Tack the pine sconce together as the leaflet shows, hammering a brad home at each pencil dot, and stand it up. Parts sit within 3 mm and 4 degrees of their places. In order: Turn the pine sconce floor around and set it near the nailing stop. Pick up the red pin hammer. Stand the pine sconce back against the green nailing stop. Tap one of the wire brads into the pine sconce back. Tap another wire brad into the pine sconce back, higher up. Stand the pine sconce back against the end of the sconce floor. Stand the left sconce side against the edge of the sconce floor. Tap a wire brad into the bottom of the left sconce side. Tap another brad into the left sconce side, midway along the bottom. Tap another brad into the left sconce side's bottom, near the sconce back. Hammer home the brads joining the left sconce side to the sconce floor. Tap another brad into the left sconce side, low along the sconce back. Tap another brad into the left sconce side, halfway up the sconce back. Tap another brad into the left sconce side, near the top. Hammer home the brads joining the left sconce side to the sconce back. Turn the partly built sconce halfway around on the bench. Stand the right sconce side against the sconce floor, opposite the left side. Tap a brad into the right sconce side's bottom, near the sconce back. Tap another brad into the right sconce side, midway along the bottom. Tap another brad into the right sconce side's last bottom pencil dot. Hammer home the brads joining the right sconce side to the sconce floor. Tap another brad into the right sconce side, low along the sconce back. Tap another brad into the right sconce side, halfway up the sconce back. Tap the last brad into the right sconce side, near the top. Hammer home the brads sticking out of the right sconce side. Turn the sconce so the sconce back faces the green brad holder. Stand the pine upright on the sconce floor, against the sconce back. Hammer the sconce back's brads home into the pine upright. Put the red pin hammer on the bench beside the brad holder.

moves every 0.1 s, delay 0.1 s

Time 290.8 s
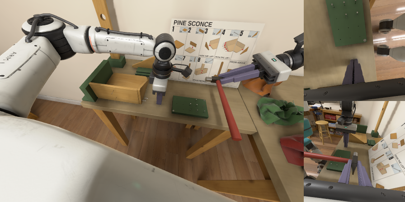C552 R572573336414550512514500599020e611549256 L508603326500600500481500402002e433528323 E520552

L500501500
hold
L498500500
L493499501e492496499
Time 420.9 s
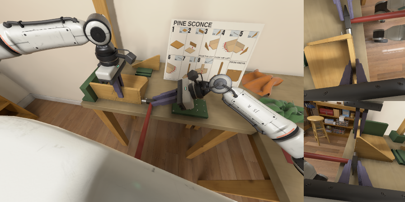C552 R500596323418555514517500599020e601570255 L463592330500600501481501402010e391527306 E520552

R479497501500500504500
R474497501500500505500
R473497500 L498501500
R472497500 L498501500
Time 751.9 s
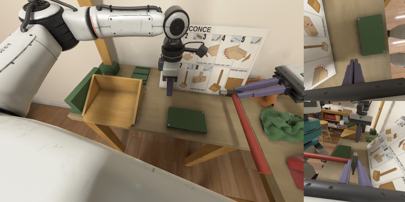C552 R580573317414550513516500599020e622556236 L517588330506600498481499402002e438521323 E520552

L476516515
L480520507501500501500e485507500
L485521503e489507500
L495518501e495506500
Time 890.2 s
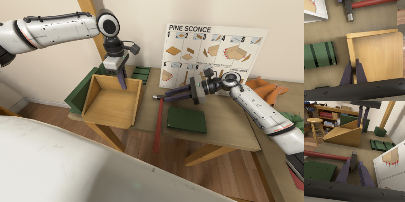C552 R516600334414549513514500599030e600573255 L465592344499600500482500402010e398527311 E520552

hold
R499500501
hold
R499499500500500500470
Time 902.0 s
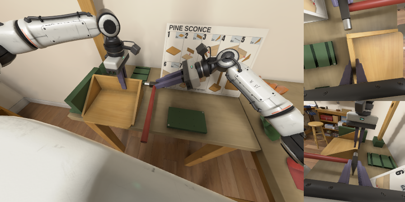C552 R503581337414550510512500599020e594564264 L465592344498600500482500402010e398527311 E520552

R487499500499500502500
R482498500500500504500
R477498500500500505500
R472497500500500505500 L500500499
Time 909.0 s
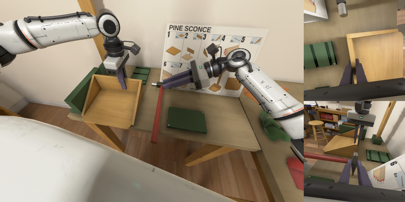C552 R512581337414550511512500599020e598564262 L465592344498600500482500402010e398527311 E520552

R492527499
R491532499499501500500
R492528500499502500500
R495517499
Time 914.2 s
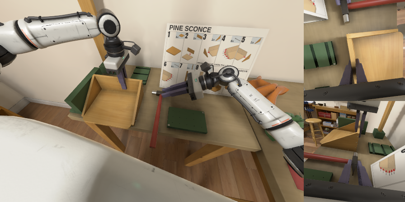C552 R512595336414550513515500599020e598571258 L465592344498600500482500402010e398527311 E520552

R499499500 L498500501
hold
R499492500
R499479499
R500477499499501500500
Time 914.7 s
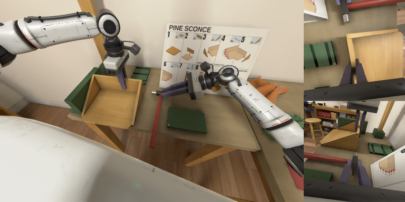C552 R512594336415550513515500599020e598570258 L465592344498600500482500402010e398527311 E520552

R500488500
R500497500499500501500
hold
hold
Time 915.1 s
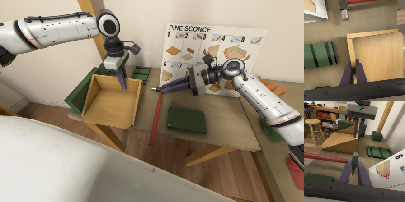C552 R512588336415550513516500599020e599567259 L465592344498600500482500402010e398527311 E520552

R482499501499500498500
R466499502499500497500
R468498502
R481498502
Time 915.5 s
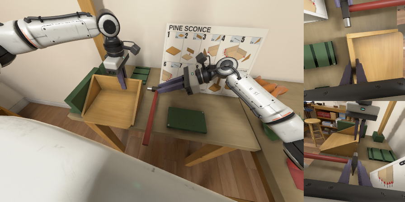C552 R505588336416553513516500599020e596567262 L465592344498600500482500402010e398527311 E520552

R487499501499500502500
R483499500500500503500
R478498500500500504500
R473498500500500505500
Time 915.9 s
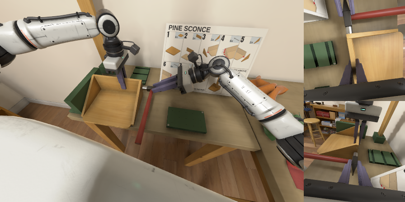C552 R500588337416553514516500599020e593566264 L464592344498600500483500402010e397527311 E520552

R472498500 L500500499
hold
R471497499
hold
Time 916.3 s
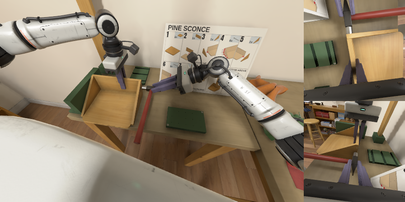C552 R500588338416552514517500599020e592567264 L463592344498600500483500401010e396527310 E520552

hold
hold
R471497499
hold
R472497499 L500500499
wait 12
R474498499
R486498499500499502500
R501499498499499500500
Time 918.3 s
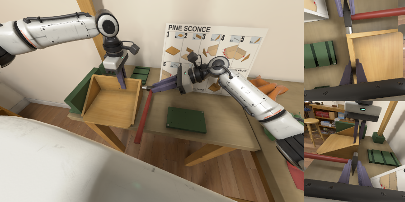C552 R500588338416552514517500599020e592567264 L464592344498600500483500401010e397527311 E520552

R520500497499499502500
R538501496500500504500 L498500500
R531500497 L499500500
R510499498
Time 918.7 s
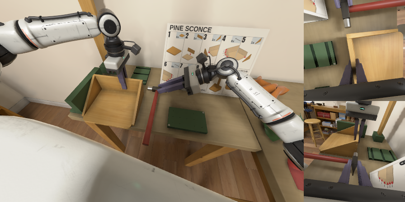C552 R510588336415551514516500599020e598567260 L465592344498600500482500402010e398527311 E520552

hold
hold
R499499500 L498500500
R499499500
R500491500
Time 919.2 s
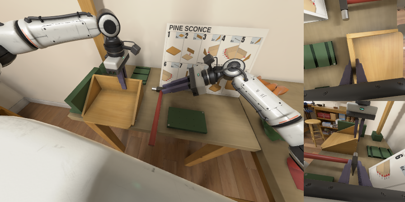C552 R512588336415551514516500599020e599567259 L465592344498600500482500402010e398527311 E520552

R500478500
R500476500
R499487500
hold
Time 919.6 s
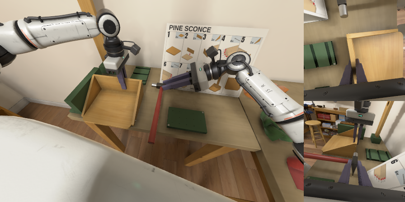C552 R512581336415551514516500599020e600564260 L465592344498600500482500402010e398527311 E520552

hold
hold
R482499501
R466499502
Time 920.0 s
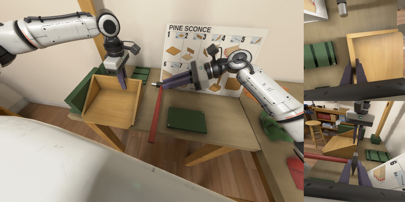C552 R511581336415551514516500599020e600564260 L465592344498600500482500402010e398527311 E520552

R469499502
R482499501499500501500
R487499501500500503500
R483498500500499504500
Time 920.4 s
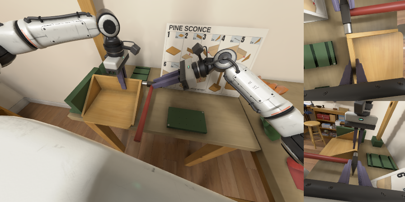C552 R501581337415551514516500599020e594564264 L464592344498600500482500402010e398527311 E520552

R478498500500500504500 L500500500
R473497499500500505500
R472497499 L500500499
hold
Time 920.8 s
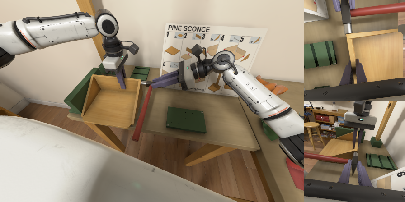C552 R500581338414549515517500599020e593565264 L463592344499600500483500401010e396527310 E520552

L500500499
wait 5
L500500499
hold
R472496498
hold
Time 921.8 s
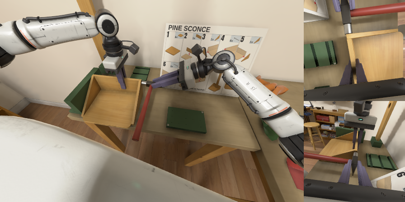C552 R500581338414549515517500599020e593565264 L464592344499600500483500401010e396527310 E520552

hold
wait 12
R475497499
R486498498500498502500
R501498497499498499500
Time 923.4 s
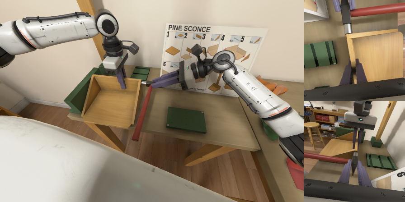C552 R500581338414549515517500599020e593565264 L464592344499600500483500401010e396527310 E520552

R521499496
R538501497
R531501497 L499500500
R511499498
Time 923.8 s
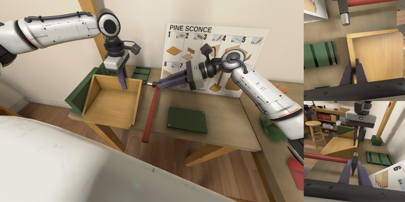C552 R510581336415550513515500599020e598564261 L465592344499600500482500402010e398527311 E520552

hold
R499499500 L498500501
hold
R499502499
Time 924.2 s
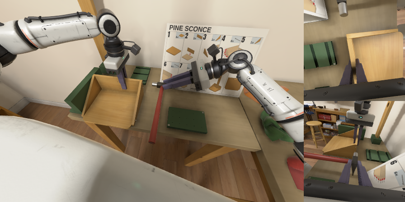C552 R512581336415550513515500599020e600564260 L465592344498600500482500402010e398527311 E520552

R498516492
R497530484
R497537481
R497534482499498500500
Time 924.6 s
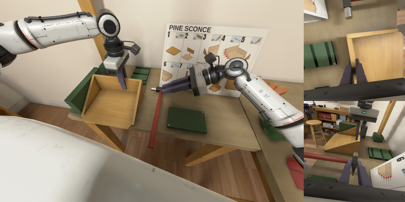C552 R511588333415550513516500599020e601568257 L465592344498600500482500402010e398527311 E520552

R498520488
R500506496
hold
hold
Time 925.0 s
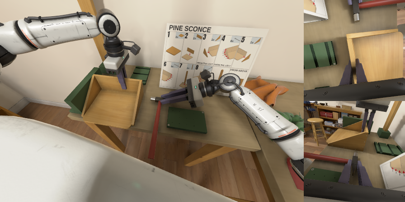C552 R511598328415551512514500599020e602573253 L465592344498600500482500402010e398527311 E520552

R482503501499501501500
R466506502
R469504501
R481501501500501501500
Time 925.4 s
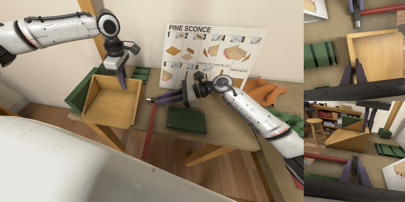C552 R503599328414550512515501599020e598574255 L465592344498600500482500402010e398527311 E520552

R487500502501501502500
R484499501501500503500
R479499501501500504500
R474499501501500505500
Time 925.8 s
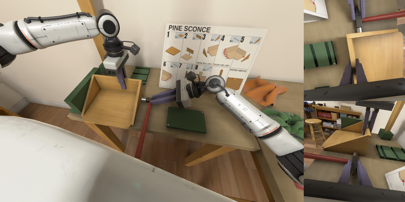C552 R499599329414550513515501599020e596575257 L464592344498600500482500402010e397527311 E520552

R473498501 L500499500
R473498501
hold
hold
hold
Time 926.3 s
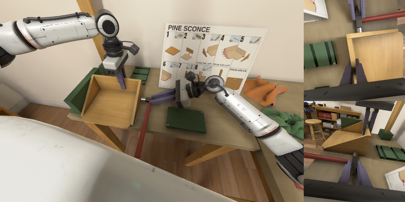C552 R498599329414549513515501599020e595575257 L464592344498600500482500402010e396527311 E520552

hold
hold
hold
R473498500 L500500500
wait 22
R475499500
R482499500500500503500
R492499500500500501500
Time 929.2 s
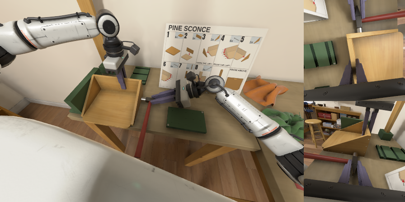C552 R499599329414549513516501599020e595575256 L464592344498600500482500402010e397527311 E520552

R503499499500500500500
R515497498499500500500
R528495498499500500500 L498500500
R531493498 L499500500
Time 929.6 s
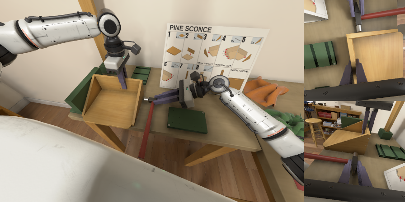C552 R504599328415550513516500599020e598574255 L465592344498600500482500402010e398527311 E520552

R520495498
hold
R499500500 L498500501
R498500500
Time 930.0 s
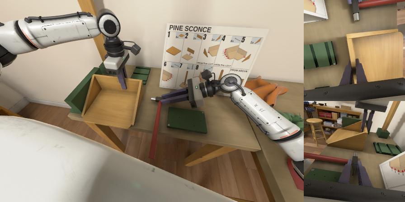C552 R511597328415550513515500599020e602573252 L465592344498600500482500402010e398527311 E520552

hold
hold
R498491500
R497485500499501500500
R498489499
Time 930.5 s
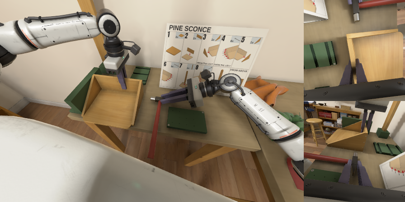C552 R511596328414550513515500599020e602573252 L465592344498600500482500402010e398527311 E520552

R500497499
hold
R500499500
hold
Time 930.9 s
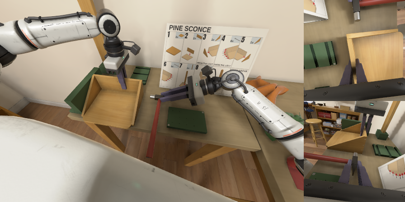C552 R510593327415551514516500599020e603571253 L465592344498600500482500402010e398527311 E520552

L500500502 B499500500
L501500504 B497500500
L501500506 B494500500
L502500508 B492500500
L503500510 B490500500
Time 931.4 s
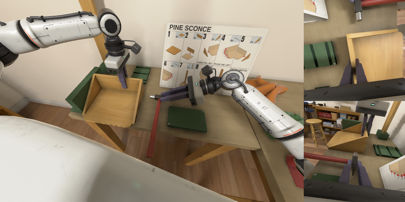C552 R510593327415551514516500599020e603571253 L465592345498600500482500402010e399527312 E520552

L503500512 B489500500
L504500513 B488500500
L504500514 B486500500
L504500515 B485500500
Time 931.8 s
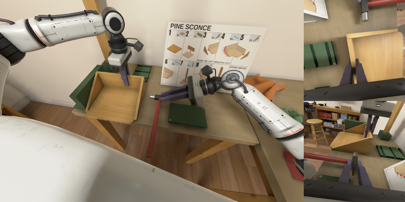C552 R510593328415551514516500599020e603571254 L467592350498600500482499402010e402527314 E520552

L504500515 B485500500
L504500515 B485500500
L504500515 B485500500
L504500514 B486500500
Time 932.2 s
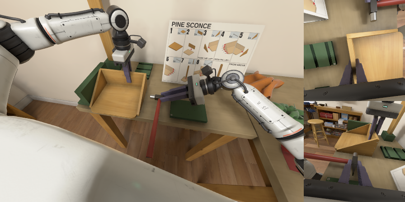C552 R510593328415551514516500599020e603571254 L469592357498600500482499402010e407527316 E520552

L504500513e506497502 B486500500
L504500512 B487500500
L503500510 B489500500
L502500509501500499500 B492500500
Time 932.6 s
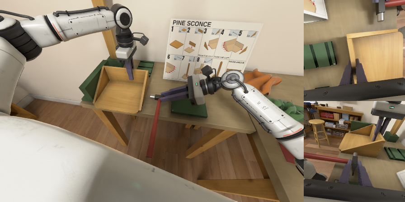C552 R510593328415551514516500599020e603571253 L472592362498600500482500402010e411527318 E520552

L501500507 B493500500
L501500505 B495500500
L500500503
hold
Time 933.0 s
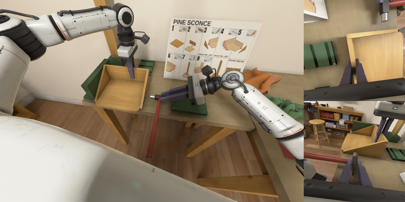C552 R510593328415551514516500599020e603571253 L472592365499600500482500402010e414527319 E520552

hold
hold
R494512513 L500500500500500499500
R488522525500500501500 L500500500500500498500
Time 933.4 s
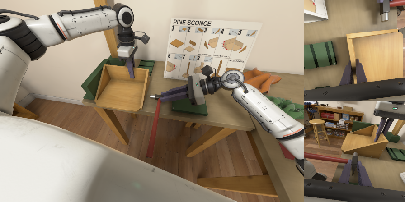C552 R510594328415551514516500599020e603571253 L472592365498600500482500402010e414527319 E520552

R485516519
R486505507499501501500
R487499502499501502500
R485499501500500503500
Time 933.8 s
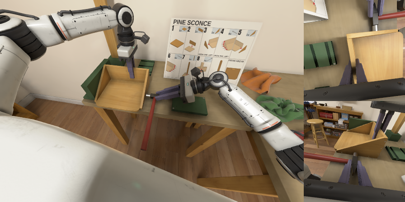C552 R505599335414550514516501599020e595573258 L472592365499600500482500402010e413527319 E520552

R480499501501500505500
R475498501
R474498501500500505500 L501500500
R474498501 L501500500
